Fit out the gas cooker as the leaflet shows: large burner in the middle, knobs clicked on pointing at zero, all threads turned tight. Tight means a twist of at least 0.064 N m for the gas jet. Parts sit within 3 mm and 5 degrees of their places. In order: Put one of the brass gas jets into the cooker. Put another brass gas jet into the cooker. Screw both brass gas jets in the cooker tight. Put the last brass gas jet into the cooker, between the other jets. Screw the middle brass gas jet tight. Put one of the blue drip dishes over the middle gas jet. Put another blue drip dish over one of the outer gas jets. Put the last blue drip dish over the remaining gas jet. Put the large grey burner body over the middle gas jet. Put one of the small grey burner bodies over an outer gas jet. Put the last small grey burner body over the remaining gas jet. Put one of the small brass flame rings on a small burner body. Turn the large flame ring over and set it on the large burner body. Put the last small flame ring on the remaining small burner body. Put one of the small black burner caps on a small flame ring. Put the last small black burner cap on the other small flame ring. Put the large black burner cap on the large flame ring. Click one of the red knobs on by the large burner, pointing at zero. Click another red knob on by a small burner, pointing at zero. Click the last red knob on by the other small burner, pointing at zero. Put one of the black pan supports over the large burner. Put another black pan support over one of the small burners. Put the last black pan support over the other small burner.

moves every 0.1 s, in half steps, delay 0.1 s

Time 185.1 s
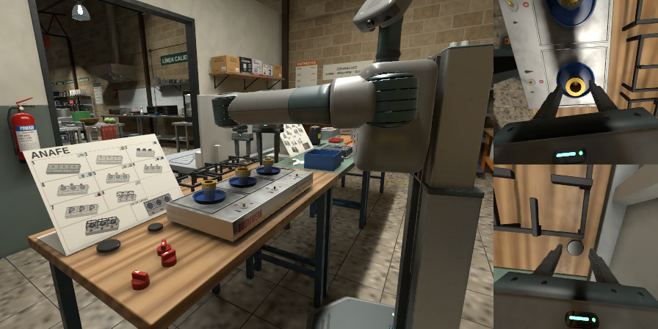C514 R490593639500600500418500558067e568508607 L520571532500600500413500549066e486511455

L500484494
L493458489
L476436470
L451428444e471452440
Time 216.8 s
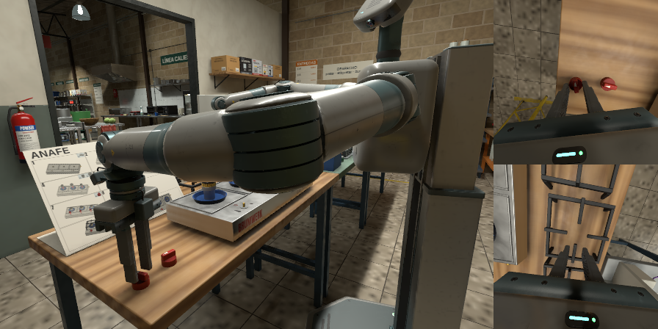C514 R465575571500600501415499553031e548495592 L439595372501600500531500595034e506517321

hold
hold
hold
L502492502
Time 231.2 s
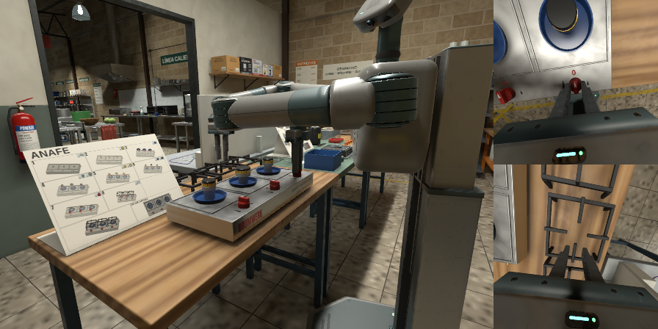C514 R466575571500600500415499553031e548495592 L548577512500600500557500582031e486514455

R502502498 L500496496
R502512496 L497474492
R504526494500502500500 L492448481
R506534494500504500500 L474430452500498500500
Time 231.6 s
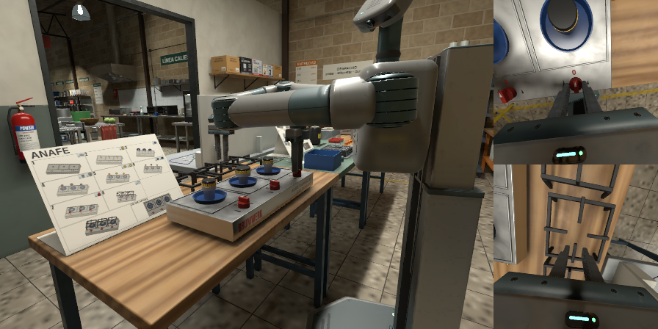C514 R466576571500600500415499553031e548495592 L547576512500600500557500582031e486513454

R504532494 L454428419500496500500
R502520494 L435446387500496500500
R502508494500500500469 L423466368500494500500
L421482358
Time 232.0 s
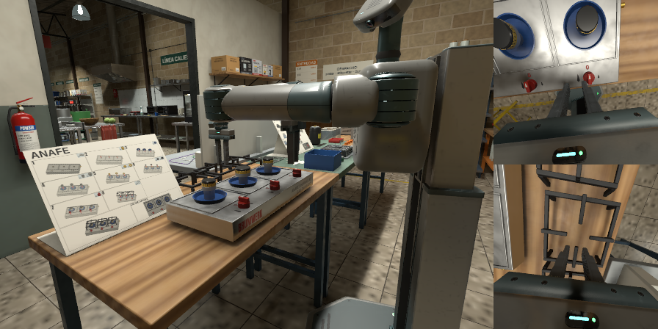C514 R466582571500600500416500555031e547498592 L538564498500600501555499583031e477505435

L418488356498494500500
L418492356498494500500
L416492356498494500500
L416492354498494500500
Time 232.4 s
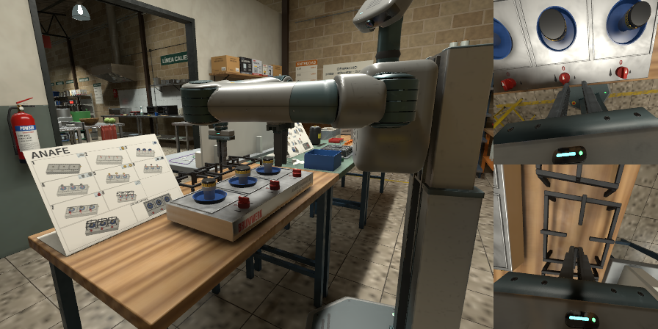C514 R466582570500600500416500555009e547498592 L523562474500600501552499585031e471506403

R502494498 L418492354498494500500
R502470498 L418492356498494500500
R502440498 L418492356498494500500
R502398496 L418490356498494500500
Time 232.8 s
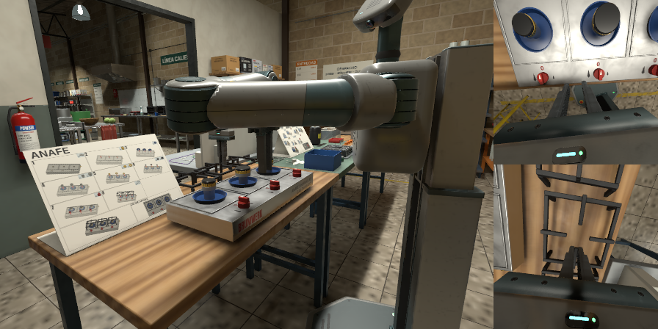C514 R466581571500600501416500555009e547497592 L507560449501600501549499587031e476507368

R507370487 L418490356498494502500
R517362467e504460498 L421490362498494502500e586500349
R530370442498502502500e509430491 L428492371498494502500e584498373
R545394412e507430487 L442500396
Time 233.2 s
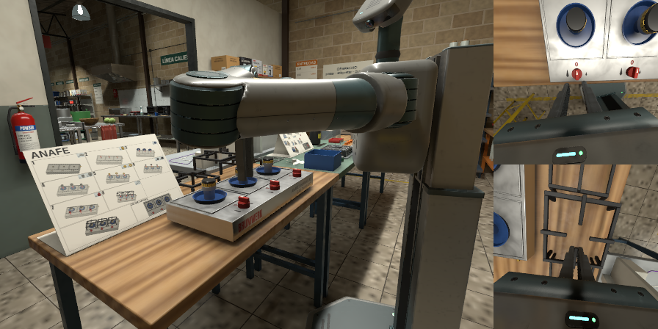C514 R467563568500600501416500555009e549489592 L494559428500600501546499589031e487508345

R557414389e507428483 L460510427
R566434368 L479510460
R571446360498500500500 L491506485
R573454356
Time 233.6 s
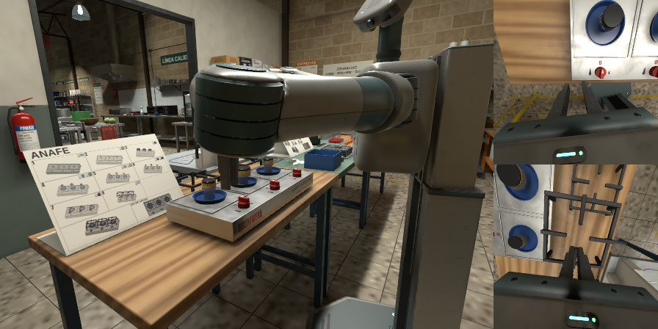C514 R476546547500600501417499556009e550476589 L485560413500600501545499589031e497508330

R575458354
R575460354498502500500
R577462354e472456444 L504498500500498500500
R573474360e469460440
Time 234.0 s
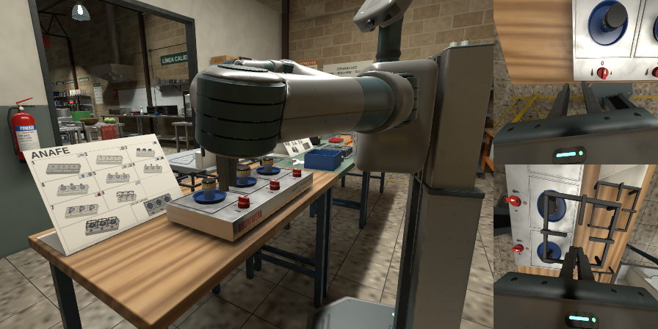C514 R488540522500600502418499557009e546468581 L485561413500600500545500589031e497508330

R566492370496500500500e467472440
R547520410e468496456 L502498502
R528540450e476516480
R513536483e486522497
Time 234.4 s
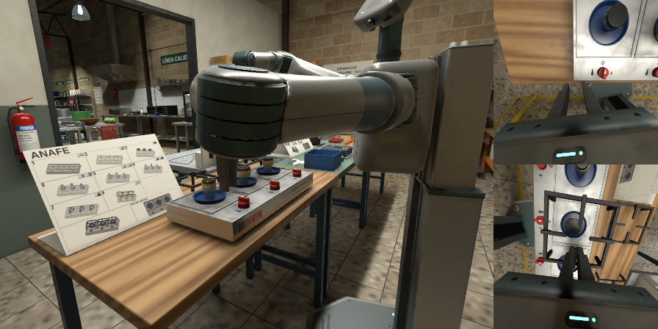C514 R497540501500600502418498557009e541465573 L485561412500600500544500590031e497508330

Re494514502
R502500500
hold
hold
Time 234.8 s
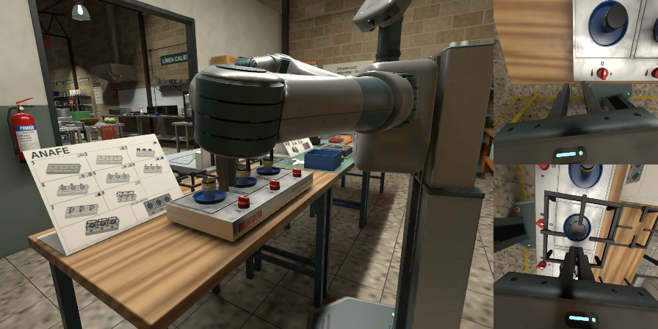C514 R498544500500600501418500557009e540466573 L484561413500600500544500590031e497508330

hold
hold
R502496502496500502500 L504496504
L504496506
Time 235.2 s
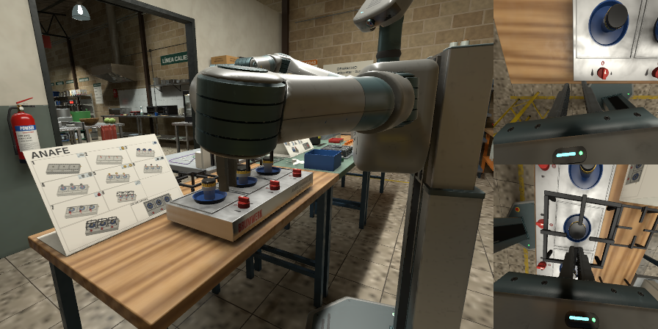C514 R498544500500600501418499557009e540466573 L485561413500600500544500590031e497508330

L504496506
hold
hold
R502516502
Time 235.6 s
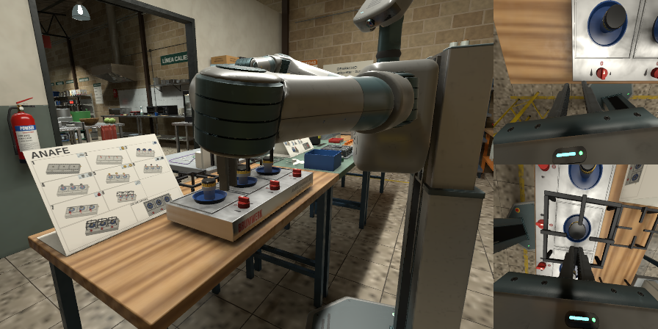C514 R498544500500600500418500557009e540467573 L485560413500600500544500590031e496508331

R504540502
R504564502
R502572502
R502566500e482540495
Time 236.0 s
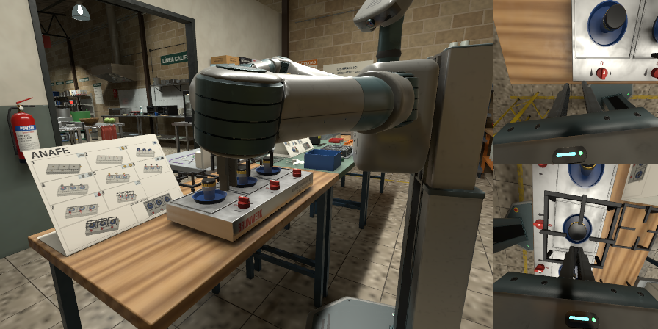C514 R498553500500600500418499557009e538472574 L485560413500600500544500590031e496508331

R504554500e486532495
R504538500e492524501
R504524502e494520500
R502512502e496512498
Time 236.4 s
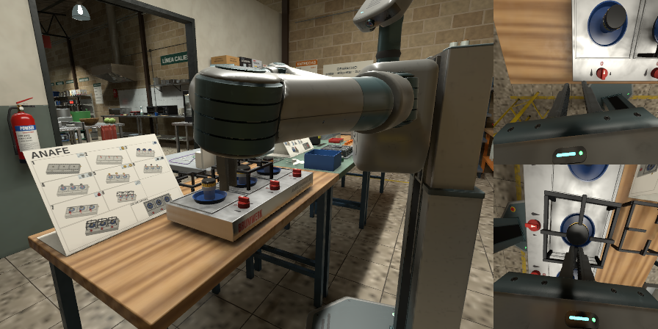C514 R498563500500600501418499557009e536477574 L485560413500600500544500590031e497508331

hold
hold
hold
R504500502500500500520
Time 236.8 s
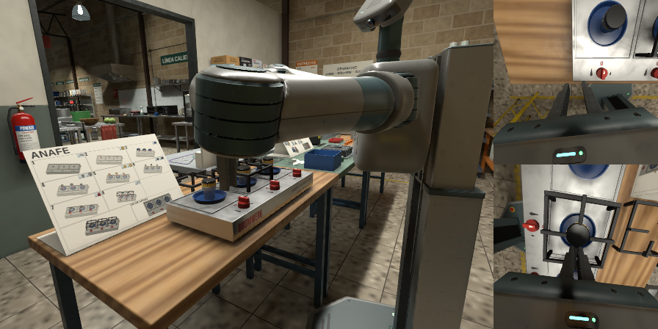C514 R498564500500600500418500557009e536477574 L485560413500600500544500590031e497508331

hold
hold
hold
R502484502 L499490510
R502458504 L494476527500502500500
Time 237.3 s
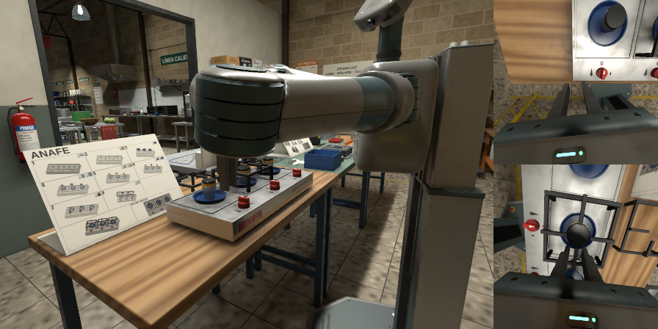C514 R498565500500600500418500557029e536477574 L485560413500600500544500590031e496508331

R500430524 L480472556
R499416558 L465480593500504500500
R494428599500498500500 L452494624500504500500
R492462631 L445502643498506502500
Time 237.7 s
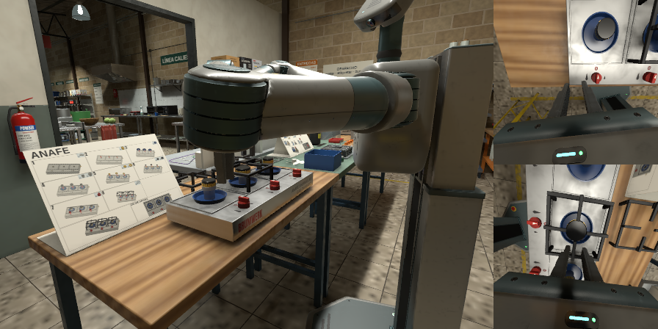C514 R498553506499600500418499557029e543472580 L481557424501600501545499589031e486507345

R492496651e573520587 L443506647e427500642
R490520659e573534585 L441506647500506502500
R491532661e572540579 L441506647
R492538659502498500500e570544571 L441506645502506502500
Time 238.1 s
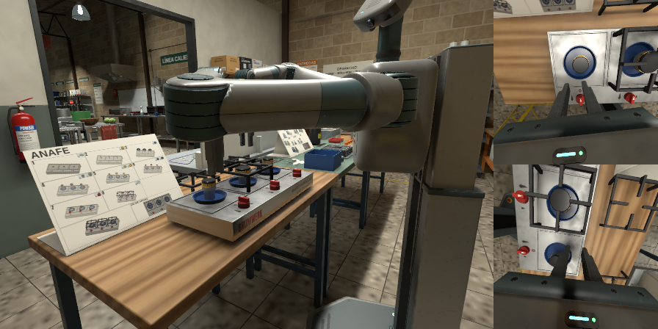C514 R496552532500600500417500556029e557477595 L471558450501600499548500588031e475507371

R491538661e567544563 L441506647
R491538661e560544553 L441506647502506502500
R491538661e556542546 L441506647
R491538661e553540540 L439506645502506504500
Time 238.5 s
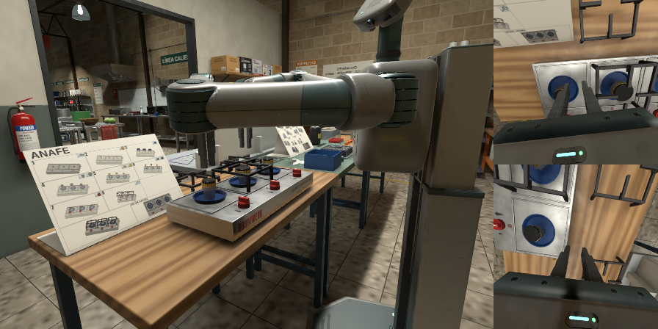C514 R495559557500600500417500555029e566482603 L462559473501600499550500586031e472507390

R490538659502498502500e541540531 L439506643502506504500
R488536659e532534524 L439508643502506504500
R488536655 L446524631
R490534651 L454548608502504504500
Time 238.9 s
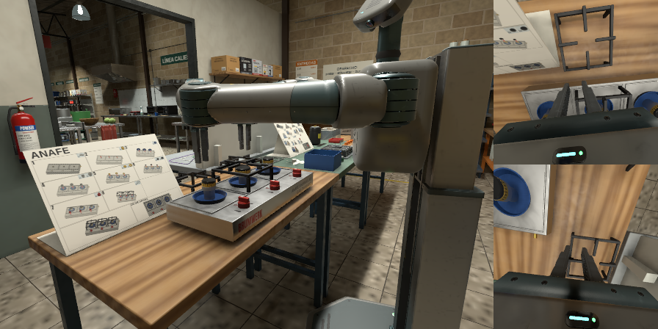C514 R494567589500600500416500555029e577490610 L451561502502600499554500584031e474506424

R492534629502498502500 L468568575
R493536591 L481572538
R496530550 L491556513
R498518520 L496532498
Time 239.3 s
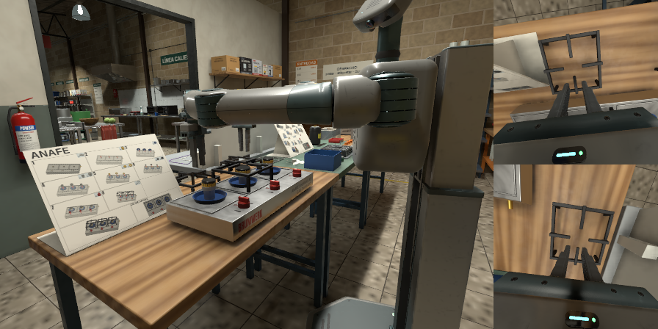C514 R493573609500600499416500554029e578494611 L447571515501600499555500584031e477510436

hold
hold
hold
hold
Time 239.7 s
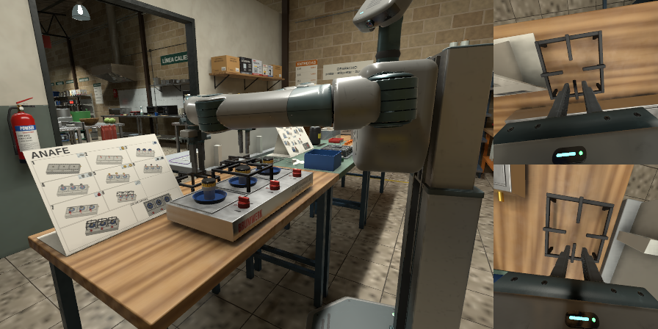C514 R493575612499600500416499554029e578496611 L446575515500600500555500583031e477513436

hold
R500496494 L502498496
R499494492 L501498492
hold
hold
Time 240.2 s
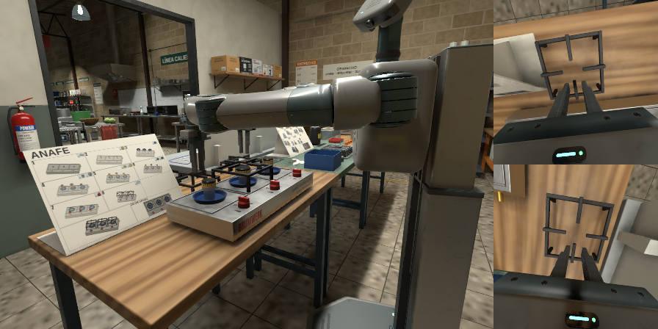C514 R492575612499600500416499554029e578496611 L446575515500600500555500584031e477513435

hold
hold
R506512494 L502512498
R509526491 L502526498
R509536493 L502536496
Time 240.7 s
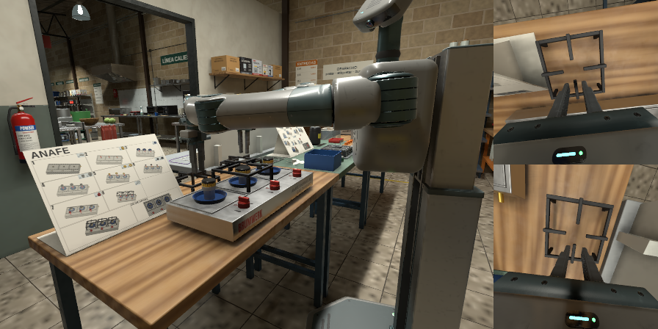C514 R492575612499600500416499554029e578496611 L446576515500600500555500584031e477513435

R506534496 L502534498
R502522498 L502522496
R502508496500502500471 L502510496500500500469
hold
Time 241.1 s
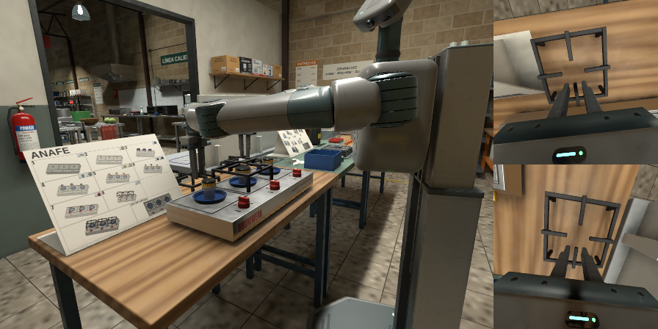C514 R493582611499600500416499554029e578499612 L446582515500600500555500584031e477517435

R502496496500500500500
hold
R502492498 L504492498
R502468496 L504470498
R505438490e498470496 L504438498e501464508
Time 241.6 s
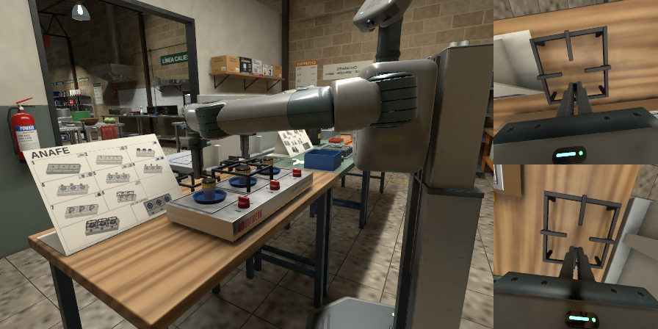C514 R493582611500600500416500554009e578499612 L446582514500600500555500584009e477517435

R512398471 L502398498e499438510
R524372450 L504366496
R538370423498502502500 L504354494
R548382400 L508354493
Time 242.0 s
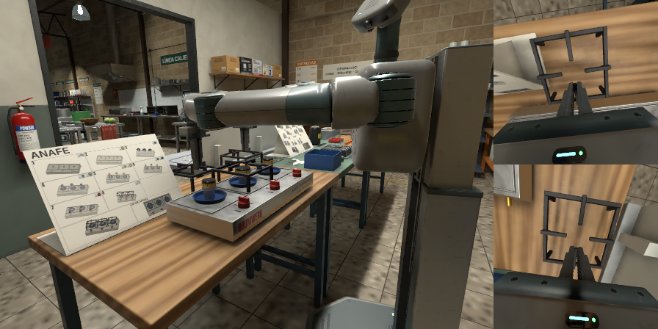C514 R496566606500600501416499554009e582490612 L446566514501600499555500584009e477505435

R555400381498502500500 L523362486
R560412371e516456497 L544372470e500432470
R563418363498502500500e509456493 L574400444e490434427
R567422360e503454490 L596432416e486438395
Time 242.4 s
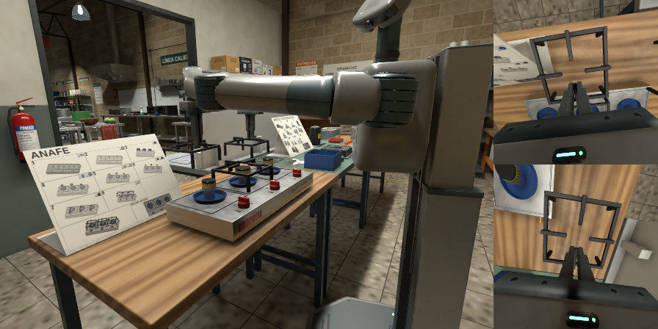C514 R504550586500600501417499555009e586481612 L450543512500600500555500584009e476492430

R567424358e495454484 L599460386500502500500e485450367
R567424358e486450479 L587474363e489468354
R567426356496502500500e480446473 L568480346e494486348
R567436358e473446468 L551482337e502498343
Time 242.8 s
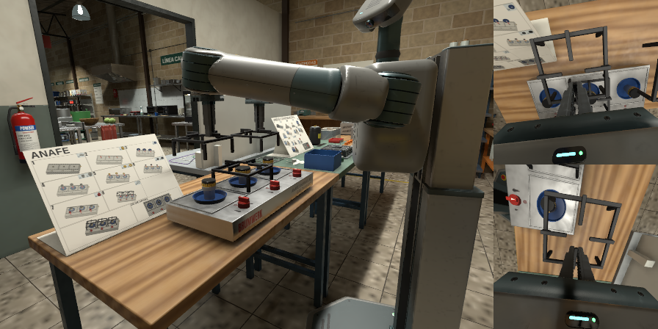C514 R515538562499600502417499556009e585472608 L466536492500600500556500583009e474485405

R558476375498502500500e468464472 L539482334500502500500e512502343
R548524400e462488479 L531484335e527484339
R531558435e467514491 L528502345e534488347
R517566467e474528500 L523524364e535506363
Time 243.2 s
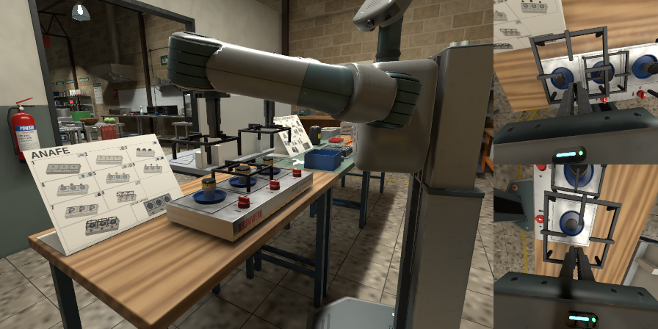C514 R524536542499600502418498557009e579468604 L471534463500600500557500582009e476484377

R507546487e486526503 L519546406500500500500e523530406
Re494516504 L510556449e512536447
R502502500 L507544481e502526480
L504520496
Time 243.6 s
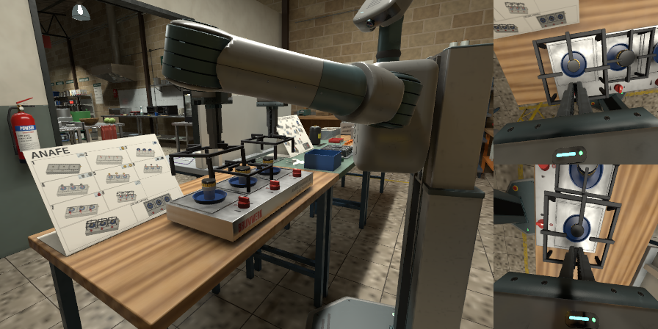C514 R525544539500600501418499557009e577471605 L473543448501600500556500583009e479489364

hold
hold
R502494498496500502500
hold
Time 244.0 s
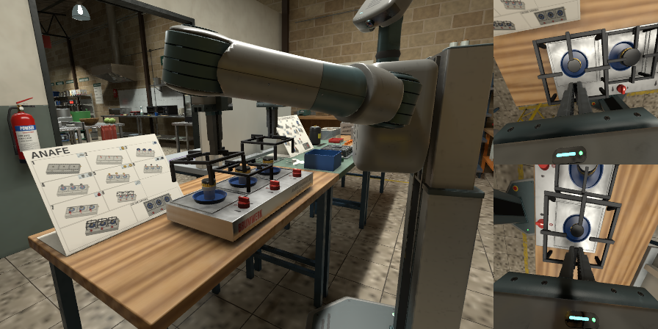C514 R525544539500600501418499557009e578471605 L474544448501600500557500582009e479489364

R502494498
hold
hold
L504494500502500504500
R506494500 L504494502
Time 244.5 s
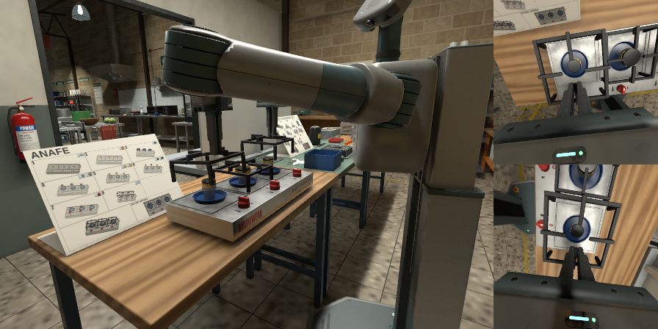C514 R525544539500600500418500557009e578472605 L473544448501600500557500582009e479489364

hold
hold
hold
hold
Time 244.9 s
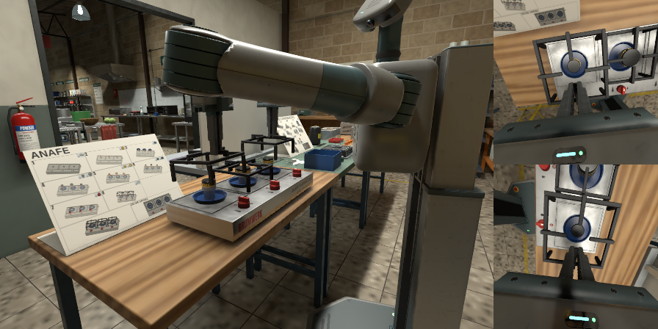C514 R525544539500600500418500557009e578472606 L474545448500600500557500582009e479489364

R502516498 L502516500502500504500
R502540498 L502540500504500506500
R502564498e484530501 L502564498505500508500
R502570498 L500570498507500509500
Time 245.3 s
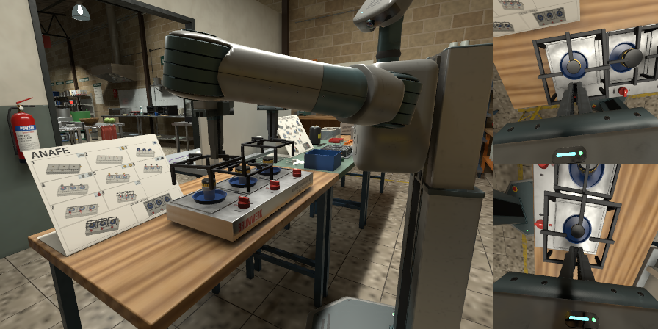C514 R525551539500600500418499557009e577475606 L474551448498600502557500582009e479493363

R502564498 L502564498
R504552498 L504552500505500508500
R504538498 L504538500
R504526498 L502526500
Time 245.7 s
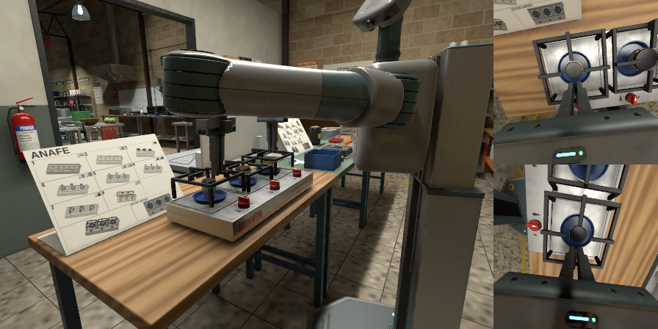C514 R525562539500600500418499557009e575480607 L473562448494600504557500582009e479499361

R502512498
hold
hold
L504496498500500500500
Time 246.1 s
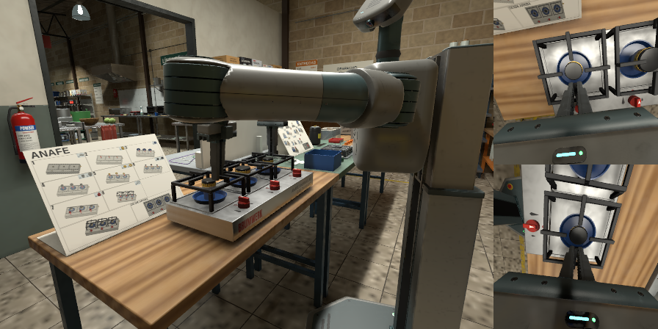C514 R525565539500600500418500557009e574482607 L473564448493600505557500582009e479501360

hold
hold
hold
R502498498500500500520 L502500500500500498520
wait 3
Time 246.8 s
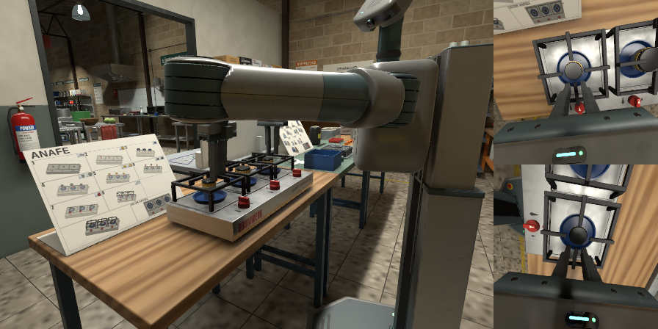C514 R525564539500600500418500557029e574482607 L473564448494600505557499582029e479501360

R504484502 L504488498498500498500
R506456504 L506464496496500496500
R521422510500500500523e535462505 L513434489496500494512e502460504
R544398523e561454513 L526410476493500492500e508446495
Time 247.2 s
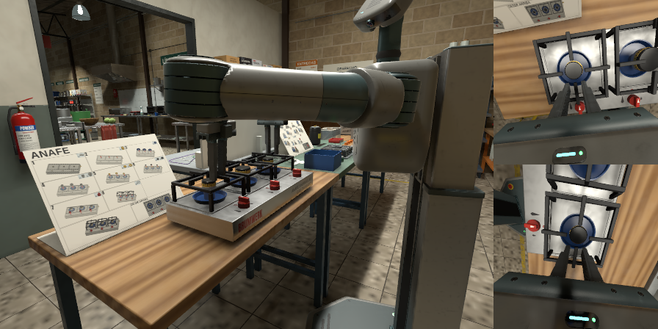C514 R525560540500600500418500557029e576479607 L474561448495600503557500582029e479498361

R576400542500500500540e597464529 L547406456495500492529
R603420558500500500535 L567416433496500494500
R607452562500500500522 L582438415498500496525
R590482551 L587460409
